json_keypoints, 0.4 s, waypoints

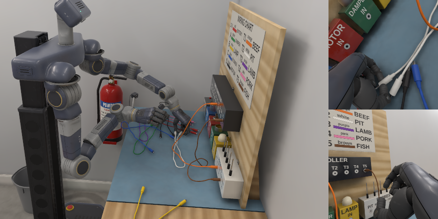R 484 -71 193, 93 3 -37, 29 -67 68, 11, tips 18 29 106, 18 65 108, 6 44 74, -10 40 66, -21 39 60. L 564 167 -5, 0 -1 -100, -89 47 0, 0, tips 18 -37 105, 19 -57 107, 7 -43 66, -10 -40 59, -21 -39 53. Base. Camera 469 -1267 786, 0 91 -41, 100 3 7
{"right": {"points": [372.9, -75.2, 237.1, 479.9, -60.9, 182.5, 489.0, -81.9, 203.6], "thumb": [17.6, 28.5, 106.2], "index": [17.7, 65.4, 107.8], "middle": [6.4, 43.8, 74.4], "ring": [-10.2, 39.9, 66.0], "little": [-21.2, 39.2, 59.7]}, "left": {"points": [563.8, 168.0, 115.4, 555.0, 172.1, -4.7, 572.7, 162.8, -4.6], "thumb": [17.6, -36.6, 104.9], "index": [18.6, -56.9, 107.0], "middle": [6.5, -43.3, 66.3], "ring": [-9.6, -39.9, 59.1], "little": [-21.0, -39.5, 53.3]}, "base": [0.0, 0.0, 0.000]}

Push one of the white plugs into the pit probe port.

{"right": {"points": [372.9, -75.0, 237.0, 479.9, -60.8, 182.5, 488.9, -81.6, 203.4], "thumb": [17.7, 28.3, 106.2], "index": [17.9, 65.3, 107.4], "middle": [6.3, 43.8, 74.3], "ring": [-10.3, 40.1, 65.5], "little": [-21.7, 39.5, 59.5]}, "left": {"points": [564.0, 167.5, 117.6, 555.2, 171.6, -2.4, 572.9, 162.3, -2.4], "thumb": [19.6, -49.8, 97.4], "index": [21.6, -43.9, 98.9], "middle": [6.6, -44.3, 63.3], "ring": [-9.7, -41.0, 56.9], "little": [-21.1, -40.6, 51.8]}}
